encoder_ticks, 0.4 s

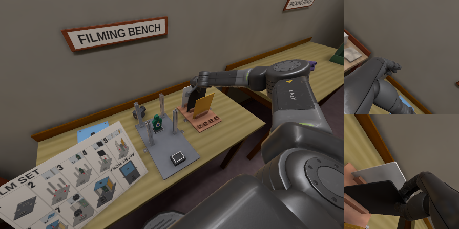R joints 92 62 -118 77 39 -39 43, 575 -546 186, 8 -50 -86, 100 0 10, 0, tips 15 39 124, 23 52 124, 6 52 125, -10 40 61, -21 39 55. L joints 23 48 29 120 64 -83 83, 455 385 495, 59 -73 -34, -74 -66 12, 96, tips 15 12 123, 21 -106 124, 4 -106 125, -13 -107 122, -28 -104 102. Torso joints 382. Base. Head -31 46. Camera 61 -42 695, 59 -36 -72, -52 -85 0
3098,2752,700,2920,2496,1606,2538,0,15,39,124,23,52,124,6,52,125,-10,40,61,-21,39,55,2309,2596,2376,3412,2778,1108,2997,96,15,12,123,21,-106,124,4,-106,125,-13,-107,122,-28,-104,102,382,0,0,2048,1692,2572

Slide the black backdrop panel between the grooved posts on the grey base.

3188,2768,677,2953,2565,1562,2463,0,17,55,117,21,45,121,5,42,120,-10,41,57,-21,41,52,2312,2597,2374,3411,2779,1107,2998,96,15,12,123,21,-106,124,4,-106,125,-13,-107,122,-28,-104,102,381,0,0,2048,1692,2572
